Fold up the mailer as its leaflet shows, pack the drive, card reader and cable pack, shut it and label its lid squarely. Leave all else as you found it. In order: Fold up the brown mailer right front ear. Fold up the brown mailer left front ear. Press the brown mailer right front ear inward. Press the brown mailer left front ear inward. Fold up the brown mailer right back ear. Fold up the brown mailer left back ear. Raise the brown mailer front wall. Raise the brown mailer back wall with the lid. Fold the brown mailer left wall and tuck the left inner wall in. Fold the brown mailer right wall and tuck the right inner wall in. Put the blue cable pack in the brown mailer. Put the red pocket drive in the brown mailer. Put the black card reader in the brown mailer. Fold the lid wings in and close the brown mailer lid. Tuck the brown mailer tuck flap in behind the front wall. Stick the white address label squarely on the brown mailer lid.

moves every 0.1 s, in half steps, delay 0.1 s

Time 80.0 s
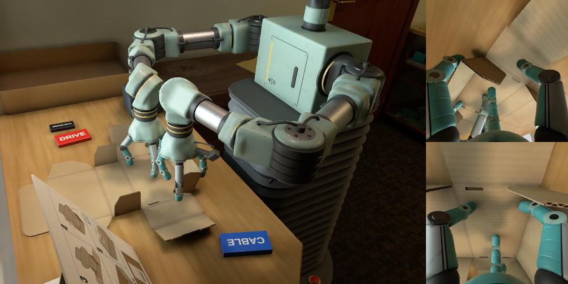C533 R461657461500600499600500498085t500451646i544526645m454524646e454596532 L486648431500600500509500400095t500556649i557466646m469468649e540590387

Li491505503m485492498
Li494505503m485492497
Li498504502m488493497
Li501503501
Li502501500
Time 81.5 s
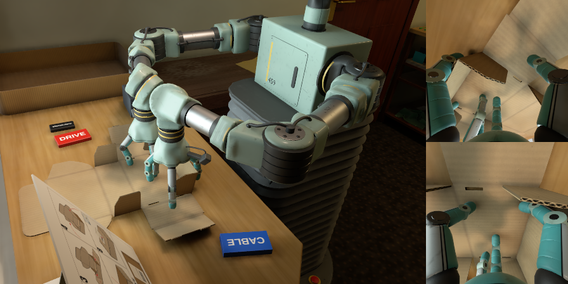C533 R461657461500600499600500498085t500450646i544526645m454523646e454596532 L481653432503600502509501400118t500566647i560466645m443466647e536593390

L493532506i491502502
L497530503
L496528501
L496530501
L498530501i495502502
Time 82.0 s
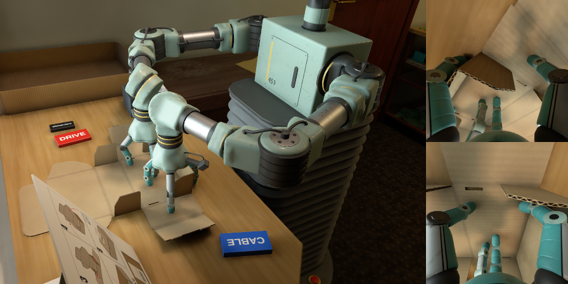C533 R461657461500600499600500498085t500450646i544526645m454523646e454596531 L481657433502600502509502400116t500566647i556466646m443467647e536596391

L498532499i496502502
Lm499500500
Li496503502
hold
Lm498501501
hold
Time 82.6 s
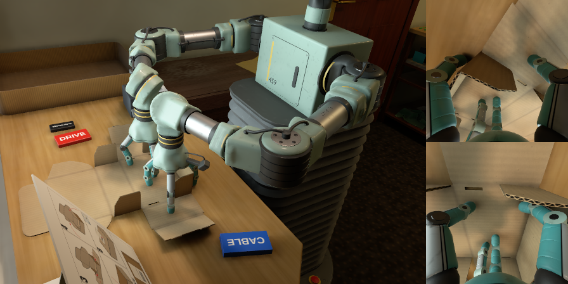C533 R461657461500600499600500498085t500450646i544526645m454523646e454596531 L481657433500600501510501400117t500567646i558467647m444467646e536596391

hold
R499516504
R499504504 Lm497501501
R499492504 Li495503501
R501480504i501500501 Lt500499501
R501456504i502501501m501503501e499480502 L499530498m496501501
R501430502t500499500i502501500e498462501
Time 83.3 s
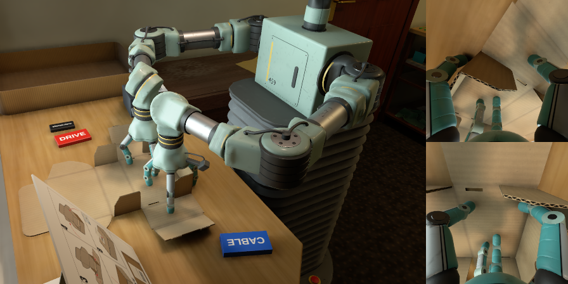C533 R461655462500600500600500499086t500449646i544525647m456526647e454594532 L480657433500600501510501400115t500567646i557468647m444467647e536596391

R500414500 Lm495500500
R499410498 Lm494500500
R499426498 Li497501501
R499454498
Lt500498501m493500500
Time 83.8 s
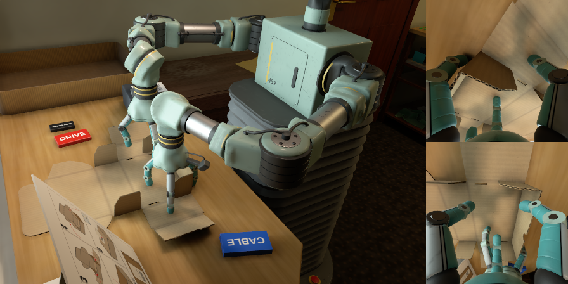C533 R461640462500600500600500499088t500448646i545526646m455527647e454585531 L480657433500600501509501400115t500567647i556468647m444467647e536596391

hold
Li498501501
Lm492500500
Li498500501
Lt500498500m492500499
Lm491500499
R496502499
Lm491500499
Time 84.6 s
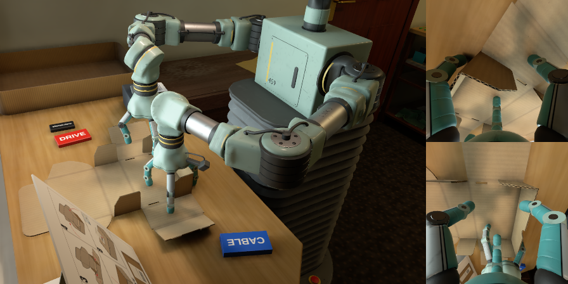C533 R461639462500600500600500499088t500448646i545526646m455527647e454584531 L480657433500600501509501400117t500567646i558466647m443467647e536596391

hold
Li497502501
hold
Lm495500500
Lt500497501m496501500
Rt500514500i512507500m513492499
Rt500518500m516490499 Li496502500m497501500
Ri521512496
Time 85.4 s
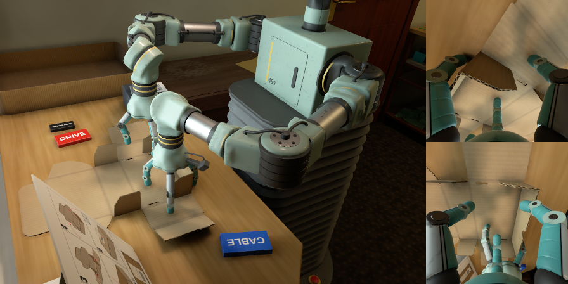C533 R461639462500600500600500499081t500459647i553531647m464521647e454584531 L480657433500600501509501400119t500567646i558467647m440466646e536596391

Ri521512494
Ri521512492 Lm498501501
Ri518511492 Li498501501
Ri514508493 Lm499501501
Ri510506494
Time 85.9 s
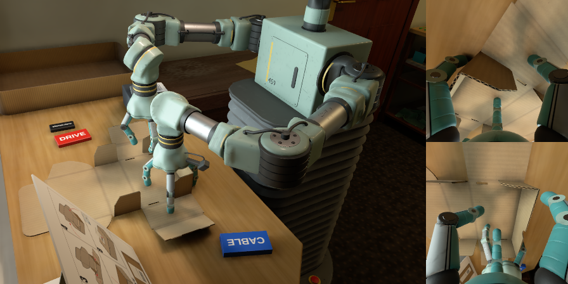C533 R461639462500600500600500499090t500466646i579545639m471517646e454584531 L480657433500600500509500400118t500567646i557467646m440466646e536596391

Ri508505495 Li498501501m500502501
Ri507504496
hold
Ri506503496
Ri506503496 Lt500497501m501502501
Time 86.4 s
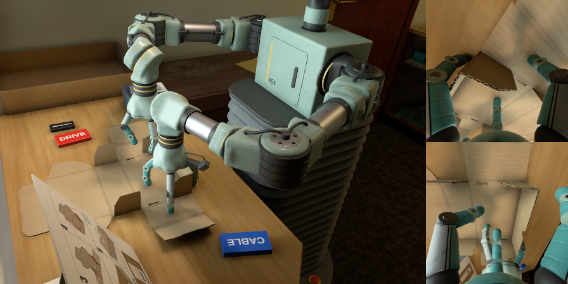C533 R461639462500600500600500499099t500466646i591553632m471517646e454584531 L480657433500600500510500400118t500567646i558467646m441466646e536596391

Ri506503495
Ri506503495
R492498500500504500500i504503496 Lt500497501m502503501
R473498499501516498500 Lt500497502i497501502
R448496499503532497500
R423494498505548495500 Lm503503502
R406494498507560494500 Lt500497501i498500501m503503501
